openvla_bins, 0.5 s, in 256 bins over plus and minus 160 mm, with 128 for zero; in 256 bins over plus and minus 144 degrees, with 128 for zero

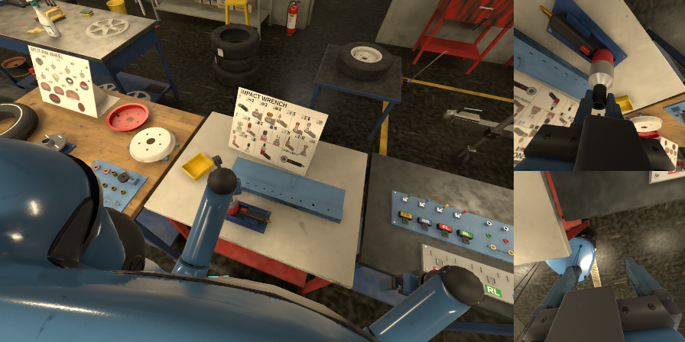R 440 371 655, -1 55 83, 94 29 -18, 94. L -104 76 781, -7 21 97, -99 13 -10, 26. Base. Camera 1723, 1 -55 -83

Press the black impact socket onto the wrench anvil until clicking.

128 128 128 128 128 128 255 128 123 122 128 128 128 0 128 128 128
